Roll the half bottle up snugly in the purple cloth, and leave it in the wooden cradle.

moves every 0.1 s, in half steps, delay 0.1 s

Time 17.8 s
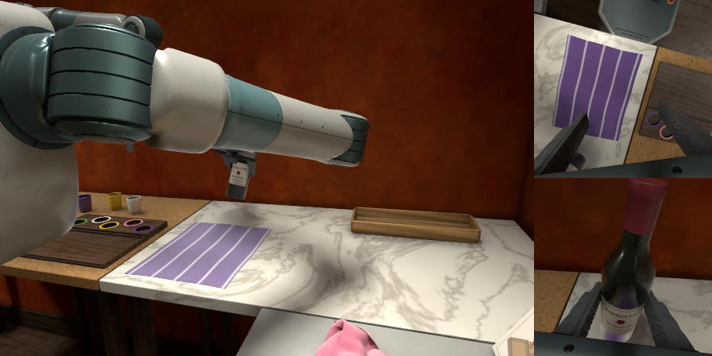C515 R479566532504567574593524473061e534525419 L430537467500600500401500488108e348458485

R477496456478534531500 L446554476500448498494
R477496456478534531500 L448554476500448500500
R477496456478532531500 L446554476500450500494
R476496454476532531500 L448552476498450500500
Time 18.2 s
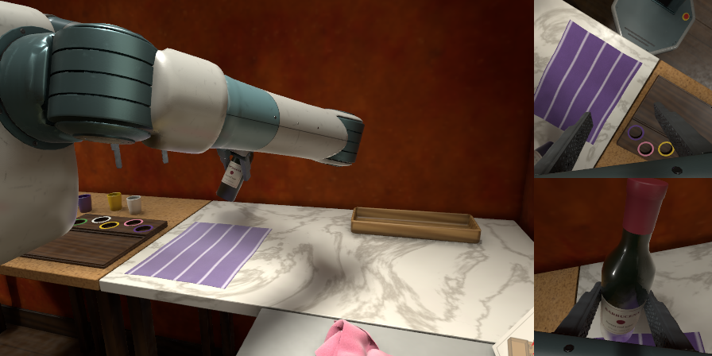C515 R476567525504577564582534454061e532525422 L423545464500600500408500461096e342460486

R476496454476532531500 L448552476500450500495e470514504
R474498454476534533500 L448554476498448500500
R475500456478534531500 L448554476500448500494
R477502456478534531500 L448554476500448500500
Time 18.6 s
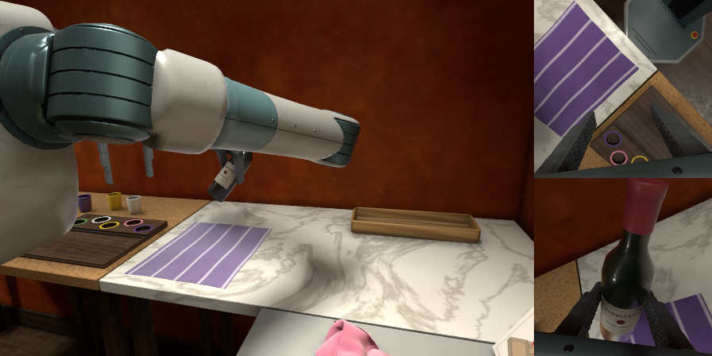C515 R472567519500585553566540436061e530525423 L415553461500600500421500438085e338462487

R477504456478532531500 L448552476500450500494
R474504454476532531500 L449554478500450500500
R472506455476532533500 L449552478500450500494
R472506455476532531500 L449552478500452500500e471530506
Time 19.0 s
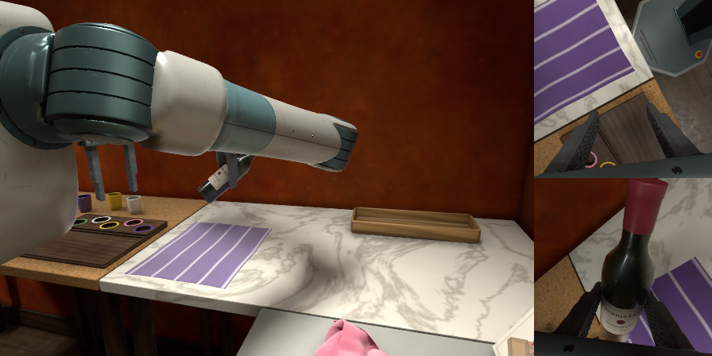C515 R469568512494590543546541421061e529527423 L407562458500600500441500419073e333466488

R473508457476532531500 L453546479500456500493e475528505
R475508456478532531500 L462538483500464500500e478524504
R475508456476534531500 L473526485500472500500
R475510456476534531500 L484516489
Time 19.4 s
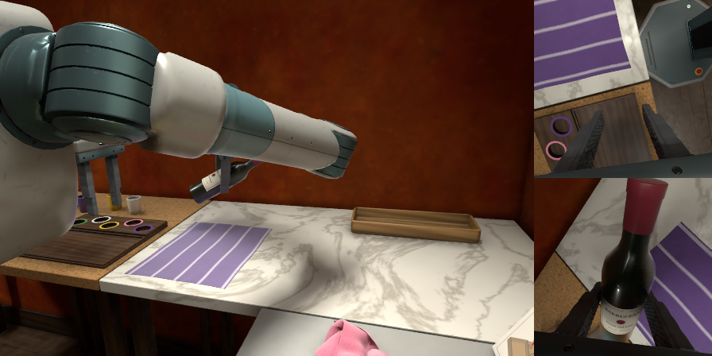C515 R465570506485593533525536410061e529531422 L400569455500600500462500408060e329470488

R473508457476532531500
R473508457476532531500 L495502497500496500500
R473508457478532533500
R473506457478532533500
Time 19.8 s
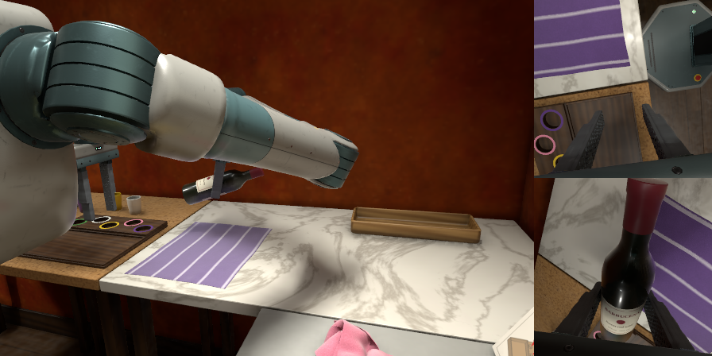C515 R461572500474594524504526404061e529535420 L398572454500600500468500405060e328472489

R473506457478532533500
R475506458476532531500
R476504462477530529500
R479504466479526527500
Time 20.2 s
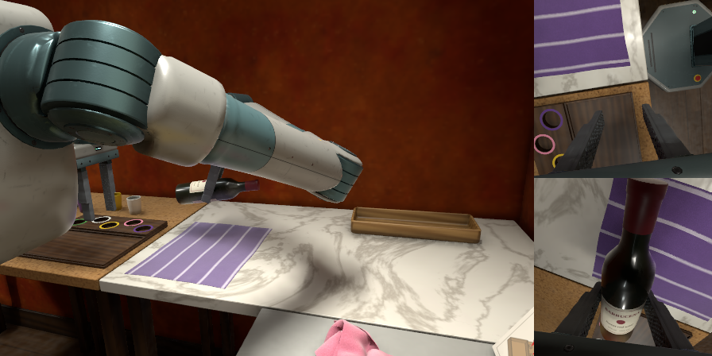C515 R457574494462591519483514402061e530541416 L398572454500600500469500405060e328472489

R482500473484522522500
R488500482
hold
R497496495
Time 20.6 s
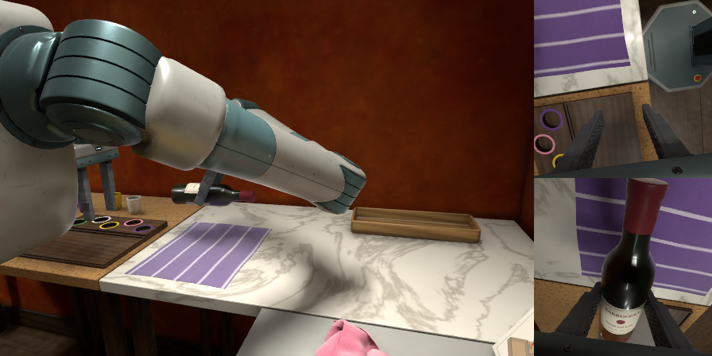C515 R454575489453587516470501405061e530545412 L398572454500600500469500405060e328472489

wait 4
L499498496
L499498494
R501494496
hold
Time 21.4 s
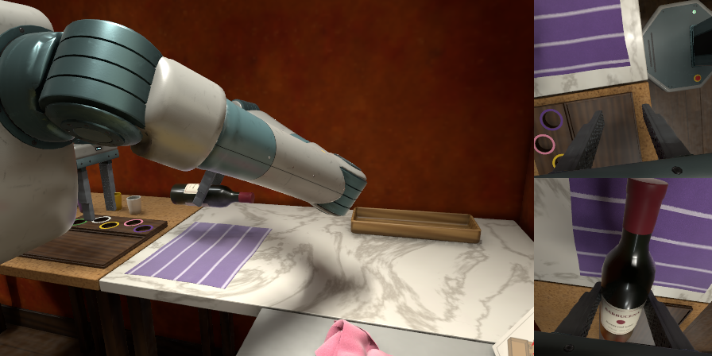C515 R454576489453587515469500405061e531545412 L398572454500600500469500405060e328472489

hold
R500494498
hold
L498498498
R500504498
R500520498
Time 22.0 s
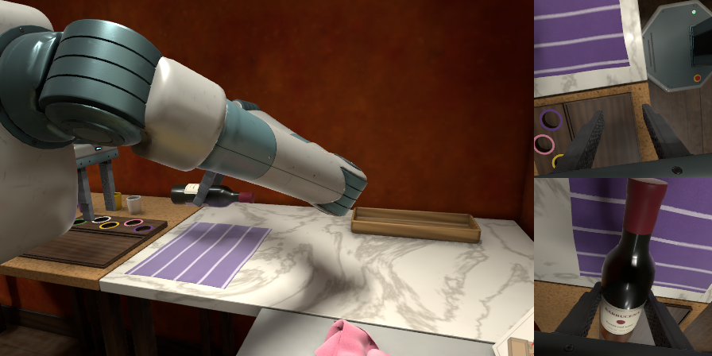C515 R454576489453587515469500405061e531545412 L398572454500600500469500405060e328472489

R499546496
R499574496
R499590496
R499596496
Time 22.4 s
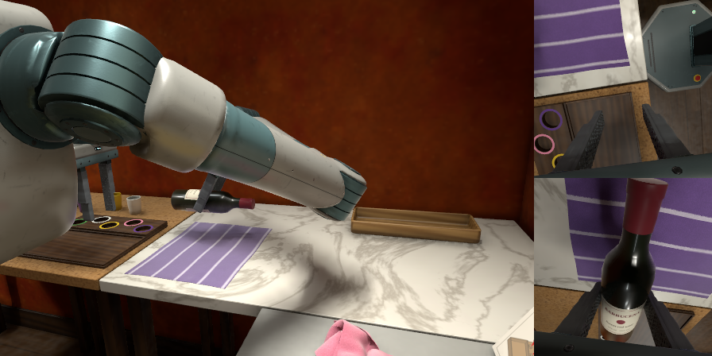C515 R454582489453587515469500405061e530548410 L398572454500600500469500405060e328472489

R500586498
R499568496
R500548498
R499530496
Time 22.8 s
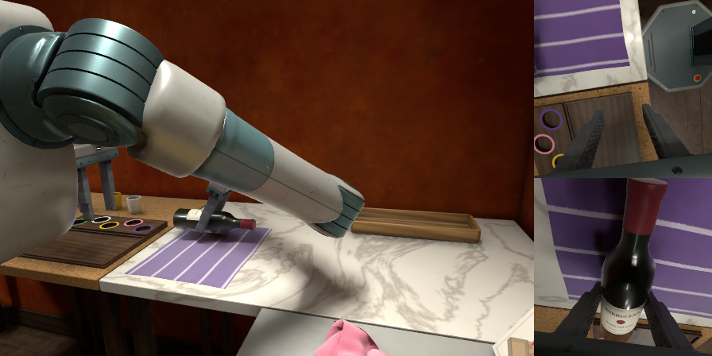C515 R454596489453587515469500405061e528555407 L398572454500600500469500405060e328472489

R499516496
R500506498
R500502498500500500517
hold
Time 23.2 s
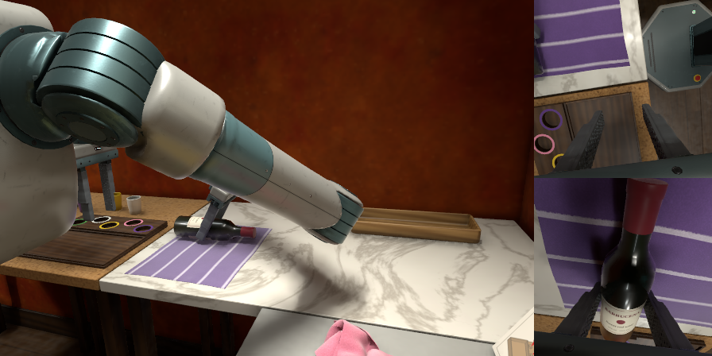C515 R454600489452587516469500405061e528557405 L398572454500600500469500405060e328472489

L500498498
R500502498
R502490498500500498500
R507470496497500495500
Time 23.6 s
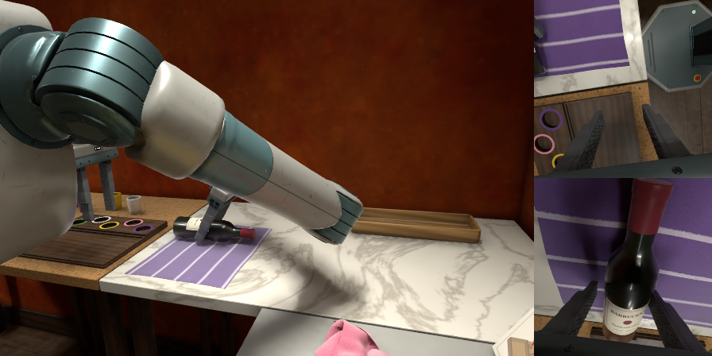C515 R454601489453587515469500405078e528557405 L398572454500600500469500405060e328472489

R515438493496500489500
R524406489494500483500
R532400465493500475504 L505506495
R535416430490500469500 L516522491
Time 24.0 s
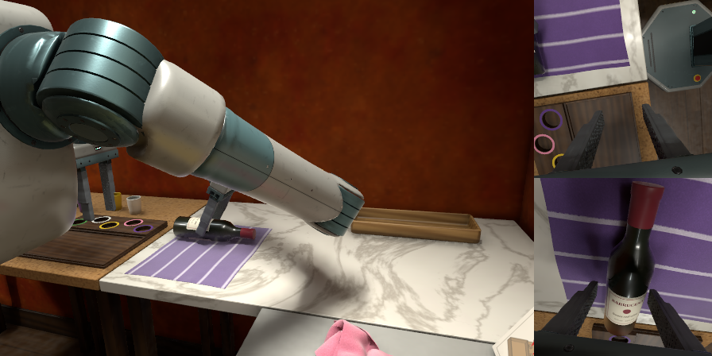C515 R456594488456589514469500405078e529552408 L398571454500600500469500405060e328472489

R535450391489500467491 L537540482
R536482364487500466500 L562558475
R533502350487500468482 L587566464500500500494e622554516
R532512347487500468500 L604566459e642556508
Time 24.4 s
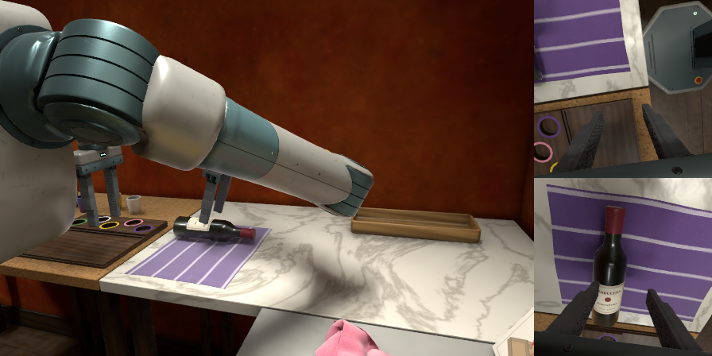C515 R461584476471595510468501405074e534545408 L402576452500600500469500405060e335476490

R530516345487500468488e542468465 L606566458500500500482e639556502
R529520343487498468500e542452473 L594568463
R525526352488498470489e540452476 L571574469500500498492
R518538368489500476500e525478474 L543576481
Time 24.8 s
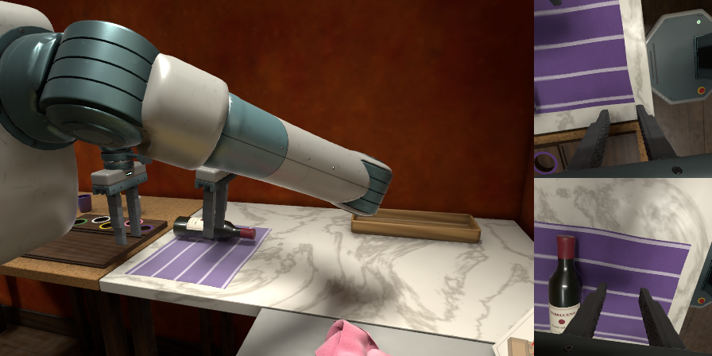C515 R466586453488599505468501405050e540541402 L418587446499600500469499405042e356484492

R509552392490500482494 L522572489
R500562418 L507564494
R492566442 L502548498
R492560459 L500528498
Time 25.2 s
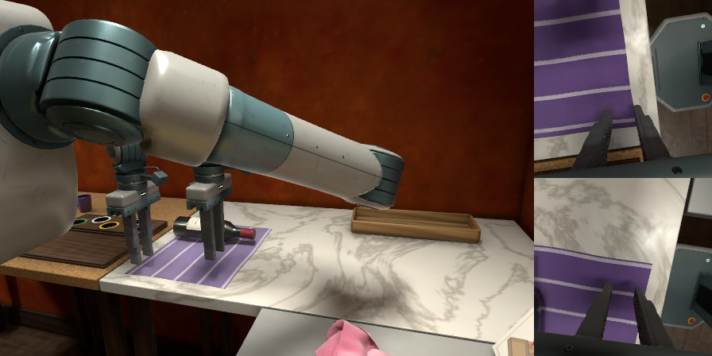C515 R468593435499600501469500405033e543540398 L424598444499600499469499405034e364494491

R491546473 L500512498502500500497
L498504498502500500497
L498500498
R497502496
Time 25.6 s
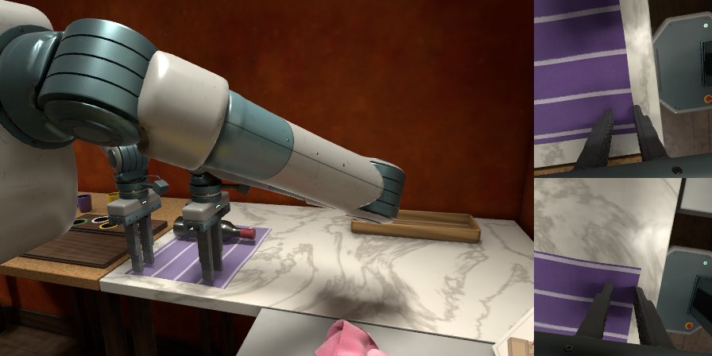C515 R467601430500600500469500405033e543544395 L424602444500600500469500405031e364497491

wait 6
R498498500 L498498500
hold
R496498501
hold
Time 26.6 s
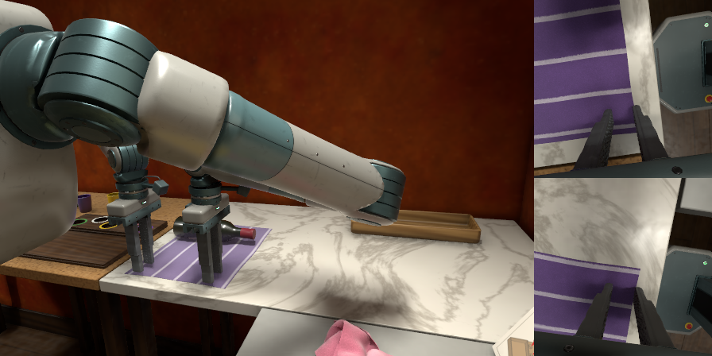C515 R467602430500600499469500405033e543545394 L424602444500600500469500405031e364497491

hold
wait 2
R500504498 L498504498
R500512498 L498512498
R502518498 L498518498
